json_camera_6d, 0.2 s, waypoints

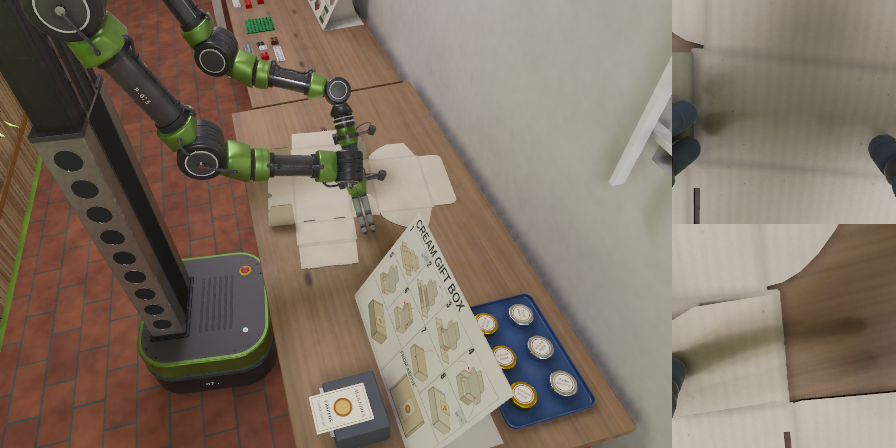R 80 -41 1409, 26 65 71, 10 71 -69, 126, tips 0 -69 148, 12 74 147, -12 74 147. L 57 -179 1526, 21 64 74, 11 74 -67, 99, tips 0 59 146, 12 -57 147, -12 -57 147. Base. Camera 1052, -4 -67 -74
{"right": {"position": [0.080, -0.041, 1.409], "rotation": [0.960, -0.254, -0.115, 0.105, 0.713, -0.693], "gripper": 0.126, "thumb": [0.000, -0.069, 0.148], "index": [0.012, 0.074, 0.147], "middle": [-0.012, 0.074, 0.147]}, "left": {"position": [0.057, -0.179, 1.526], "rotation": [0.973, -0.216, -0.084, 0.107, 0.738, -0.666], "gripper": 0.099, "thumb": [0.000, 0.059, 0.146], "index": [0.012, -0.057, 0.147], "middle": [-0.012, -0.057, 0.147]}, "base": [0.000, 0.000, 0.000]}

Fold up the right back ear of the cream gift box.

{"right": {"position": [0.079, -0.034, 1.415], "rotation": [0.961, -0.254, -0.107, 0.102, 0.689, -0.717], "gripper": 0.124, "thumb": [0.000, -0.067, 0.148], "index": [0.012, 0.074, 0.147], "middle": [-0.012, 0.074, 0.147]}, "left": {"position": [0.058, -0.178, 1.526], "rotation": [0.973, -0.216, -0.084, 0.107, 0.738, -0.666], "gripper": 0.100, "thumb": [0.000, 0.059, 0.145], "index": [0.012, -0.058, 0.147], "middle": [-0.012, -0.057, 0.147]}, "base": [0.000, 0.000, 0.000]}
